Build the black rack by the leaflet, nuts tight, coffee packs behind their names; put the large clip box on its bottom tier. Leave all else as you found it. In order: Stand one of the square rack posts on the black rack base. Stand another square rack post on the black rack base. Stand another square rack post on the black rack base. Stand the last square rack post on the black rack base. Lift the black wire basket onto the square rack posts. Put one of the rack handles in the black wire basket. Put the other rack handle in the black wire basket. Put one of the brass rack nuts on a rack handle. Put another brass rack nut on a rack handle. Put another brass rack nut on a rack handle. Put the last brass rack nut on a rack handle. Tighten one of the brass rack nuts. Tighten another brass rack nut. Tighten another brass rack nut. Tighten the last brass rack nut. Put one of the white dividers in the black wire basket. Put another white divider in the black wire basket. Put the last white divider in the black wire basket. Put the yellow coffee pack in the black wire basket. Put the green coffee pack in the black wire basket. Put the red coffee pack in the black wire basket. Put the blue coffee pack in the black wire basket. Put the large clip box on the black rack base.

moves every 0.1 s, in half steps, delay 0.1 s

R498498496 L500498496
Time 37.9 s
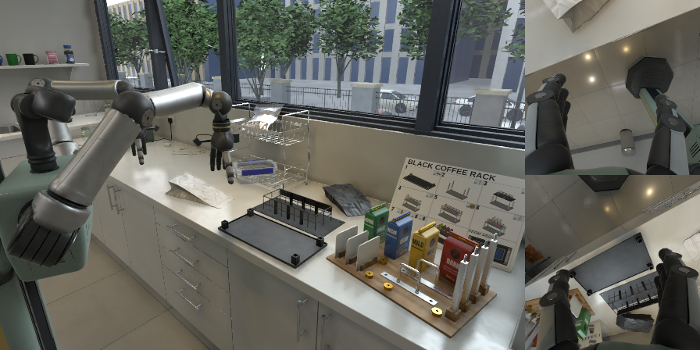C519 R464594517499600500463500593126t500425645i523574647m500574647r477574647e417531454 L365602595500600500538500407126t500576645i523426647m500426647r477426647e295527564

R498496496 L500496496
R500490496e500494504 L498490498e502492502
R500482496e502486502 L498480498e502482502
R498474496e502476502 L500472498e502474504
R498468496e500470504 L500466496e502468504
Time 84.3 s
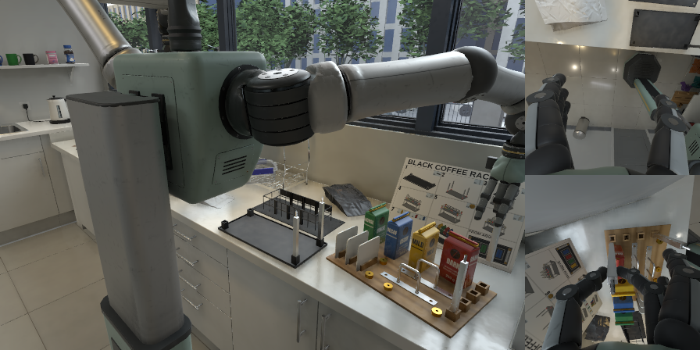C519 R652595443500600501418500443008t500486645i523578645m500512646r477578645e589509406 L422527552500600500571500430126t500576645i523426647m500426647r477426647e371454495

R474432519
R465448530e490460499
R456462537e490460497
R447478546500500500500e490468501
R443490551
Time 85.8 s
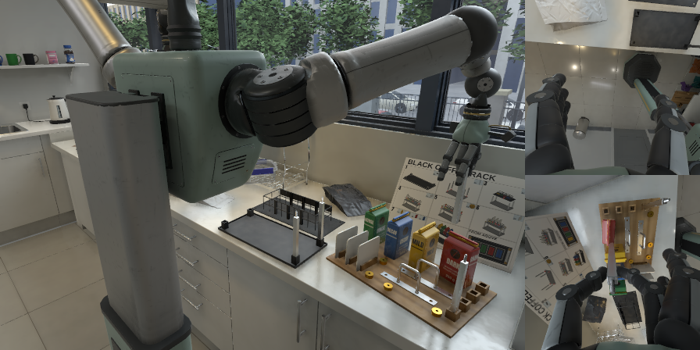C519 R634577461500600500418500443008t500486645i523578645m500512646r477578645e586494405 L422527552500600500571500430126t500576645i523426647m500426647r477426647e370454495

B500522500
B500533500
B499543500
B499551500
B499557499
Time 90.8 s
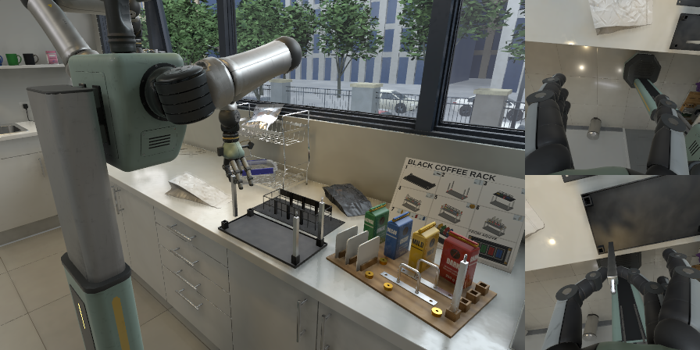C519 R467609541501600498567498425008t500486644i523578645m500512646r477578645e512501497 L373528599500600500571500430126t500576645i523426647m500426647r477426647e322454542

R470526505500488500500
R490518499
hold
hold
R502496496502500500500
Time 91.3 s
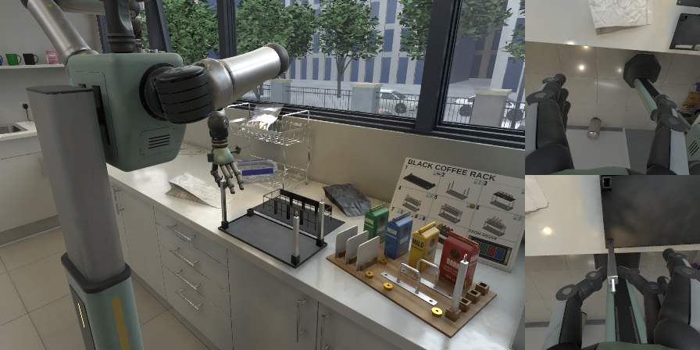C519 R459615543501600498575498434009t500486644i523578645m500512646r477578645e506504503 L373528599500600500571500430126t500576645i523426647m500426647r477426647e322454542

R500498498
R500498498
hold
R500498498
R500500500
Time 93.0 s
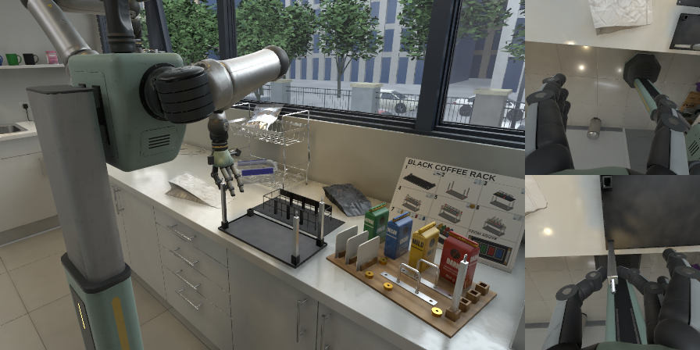C519 R459617543501600499575498434009t500486644i523578645m500512646r477578645e505506503 L373528599500600500571500430126t500576645i523426647m500426647r477426647e322454542

hold
R500506496
R500514496
R500518498
R500518498
R500518498500500500500
R500516498t500509496m500486494
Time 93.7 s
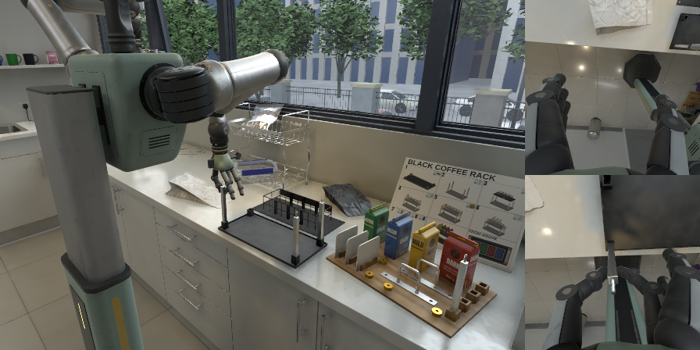C519 R458621543501600498575498434009t500486644i523578645m500512646r477578645e505509504 L373528599500600500571500430126t500576645i523426647m500426647r477426647e322454542

R500510498t500503499m500495498
Rt500499500m500501500
hold
Rt500499500
Rt500499500m500500499
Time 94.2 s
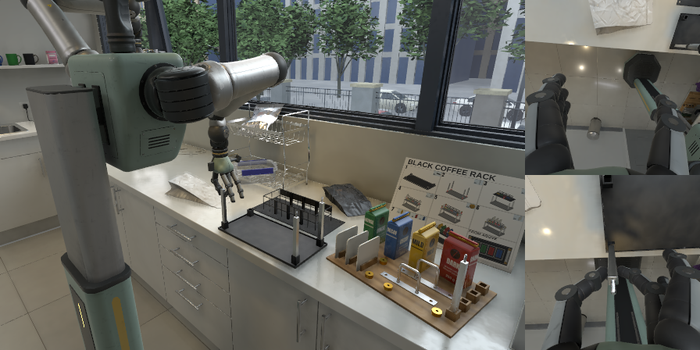C519 R458624544501600498575498434012t500485645i523578645m500514647r477578645e505510505 L373528599500600500571500430126t500576645i523426647m500426647r477426647e322454542

Rt500497500i500502499m500503500r500502499
Rt500492500i500509496m500508500r500509495
R500498496t500489500i500513493m500510500r500514492
Rt500492500i500517490r500518488
Ri500515490m500504500r500515490
Ri500512491r500510493
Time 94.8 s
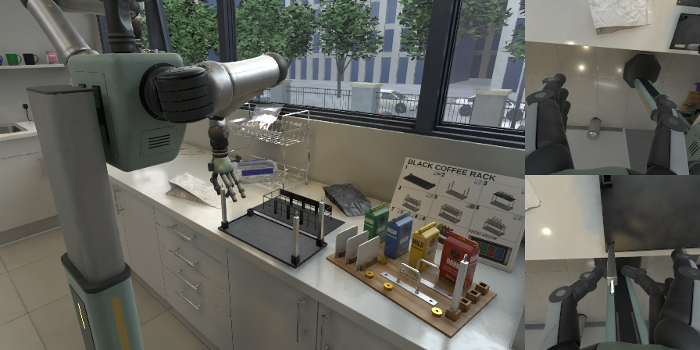C519 R458624543501600498575498434029t500476645i523590639m500523646r477590638e505511505 L373528599500600500571500430126t500576645i523426647m500426647r477426647e322454542

R500494498r500506495
R500476498i500504497r500504497
R500456496i500502498
R500442496
R502436496498502500500
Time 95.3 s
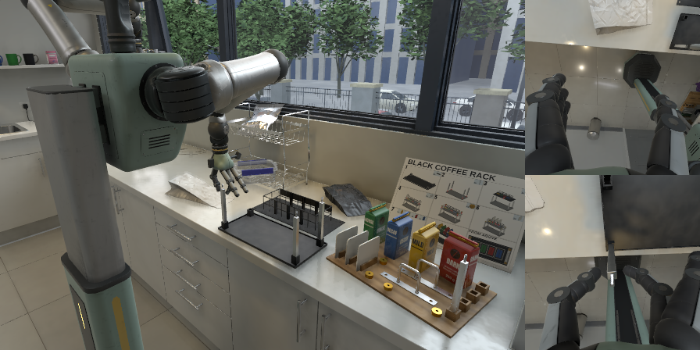C519 R458619544501600498575498434032t500474645i523602630m500524646r477602629e505507504 L373528599500600500571500430126t500576645i523426647m500426647r477426647e322454542

R505432493500516498500
R515434486502530498500
R546456461504542500500
R581482435504552500500e576488427
R598496419506556499500e583496412
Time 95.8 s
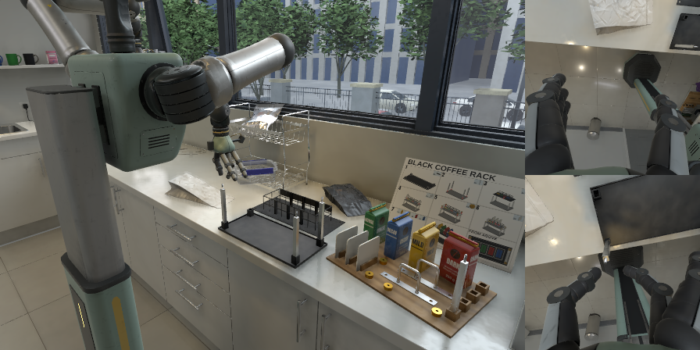C519 R463603540502600499560498420032t500474645i523602629m500524646r477603629e512498497 L373528600500600500571500430126t500576645i523426647m500426647r477426647e322454542

R600498418506554499500e580502403
R600498418506556499500e571504395
R596498419506556499500e562504388
R596498419506556497500e553504383
R598498419504556498500e545508378
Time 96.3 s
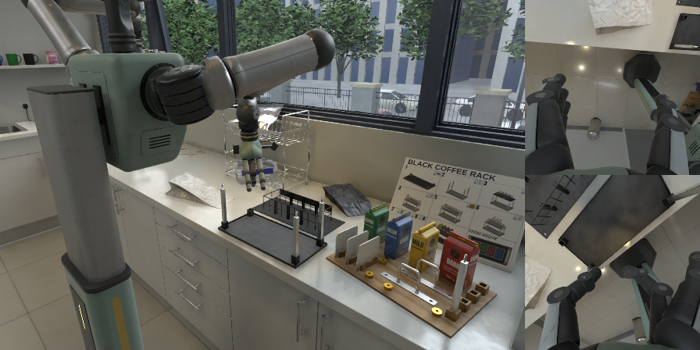C519 R490602519503600504510504401032t500474645i523602629m500524646r477603629e533498468 L374527599500600500571500430126t500576645i523426647m500426647r477426647e322454542

R598498421504554500500e534510373
R600498420506556499500e522512373
R600498418506556497500
R596498421506554497500
R596498421506554497500
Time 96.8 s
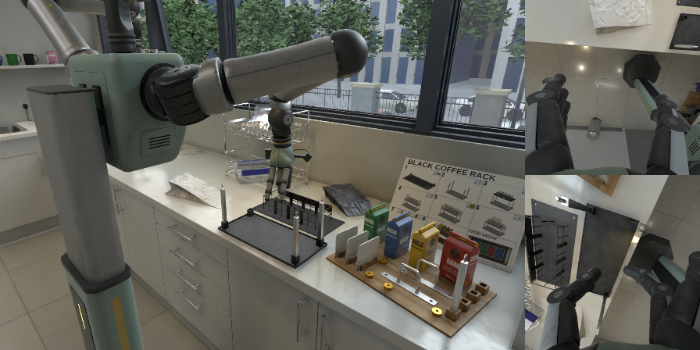C519 R518602497507600507458509410032t500474645i523602629m500524646r477603629e541501432 L373527599500600500571500430126t500576645i523426647m500426647r477426647e322454542

R596498421506556497500
R596498421506556499500e478526396
R598498421508556501500e471524403
R598498421508554503500
R596498421510554503500
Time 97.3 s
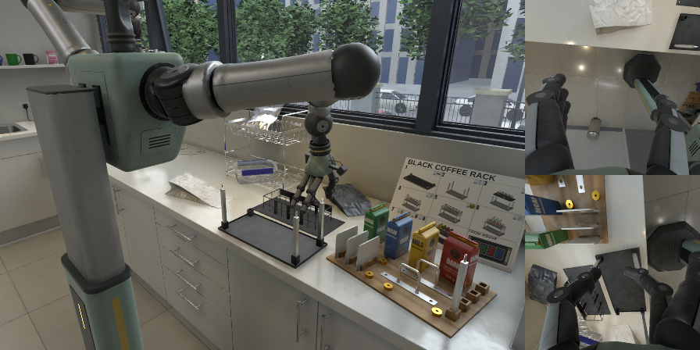C519 R545602476511599509418514444032t500474645i523602629m500524646r477603629e536509400 L373527599500600500571500430126t500576645i523426647m500426647r477426647e322454543

R598496421510556501500
R598498421510556501500
R594498423510554501500
R594498423510554503500
R596496423510556503500
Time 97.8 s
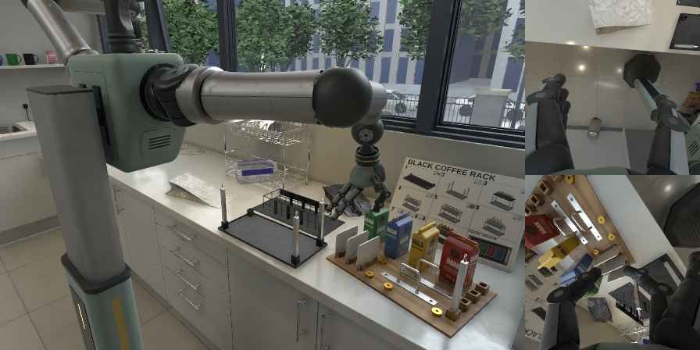C519 R572602455513598513401514494032t500474645i523602629m500524646r477603629e528517383 L374527599500600500571500430126t500576645i523426647m500426647r477426647e322454542

R594496423508554501500
R596498421508554501500
R596498423510554501500e508490515
R596496423510556501500e515484528
R594496425510556501500e524488538
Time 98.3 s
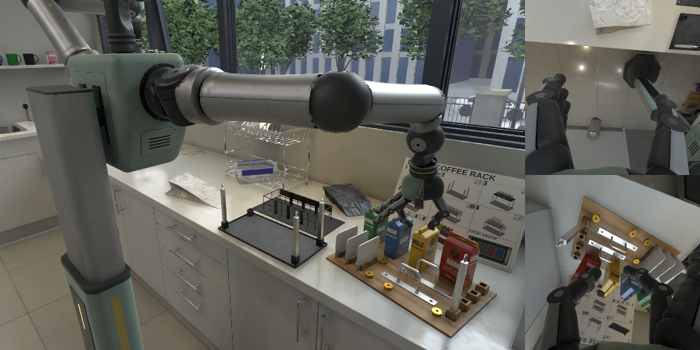C519 R599602434516598515411508546032t500474645i523602629m500524646r477603629e528517383 L374527599500600500571500430126t500576645i523426647m500426647r477426647e322454543

R579506437510550501500e525498543
R557520453508542501500
R529530475506532501500
R507534491504522500500
R498520500502512498500
